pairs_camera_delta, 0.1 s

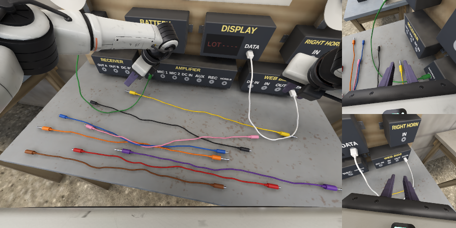R 369 -68 420, 41 5 91, 77 52 -37, 29. L -171 -143 591, -60 28 75, 35 -75 56, 32. Base. Head 0 54. Camera 480, 0 -59 -81

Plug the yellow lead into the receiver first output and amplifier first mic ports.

R: position x=+0 y=+0 z=+0 | L: position x=+0 y=+5 z=+7 rotation rx=+0.1 ry=+0.2 rz=+0.1 | base forward=+0 left=+0 turn_left=+0.0
